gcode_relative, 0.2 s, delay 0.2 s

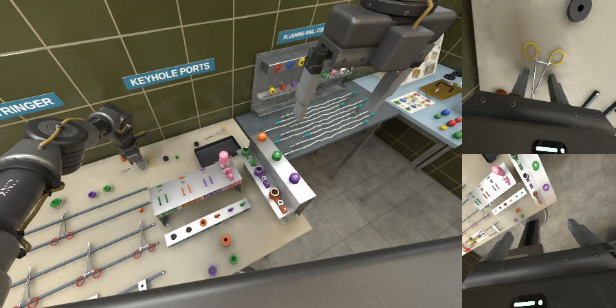R 327 -206 522, 0 0 -100, 0 -100 0, 110. L 654 331 12, 0 0 -100, -93 -36 0, 38. Base. Camera 124 -11 696, 61 -9 -79, -14 -99 0

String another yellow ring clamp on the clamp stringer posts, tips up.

T2 G91 G1 X-0.5 Y-0.1 Z-0.4 A0.0 B0.0 C0.0 S16.1
